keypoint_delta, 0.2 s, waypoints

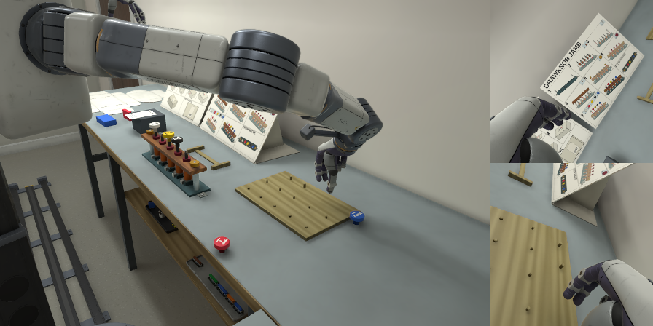R 204 416 785, 0 100 0, -12 0 99, 44, tips 15 17 124, 23 76 126, 6 76 125, -10 40 66, -21 39 59. L -434 76 1361, 0 100 0, -99 0 -13, 96, tips 15 12 123, 21 -106 124, 4 -106 125, -13 -107 122, -28 -104 102. Base. Camera 509, 0 42 91, 100 1 0

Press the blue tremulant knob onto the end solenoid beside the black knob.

R545514470494500504511500496t500500500i500500500r500500500l500500499 L500500500
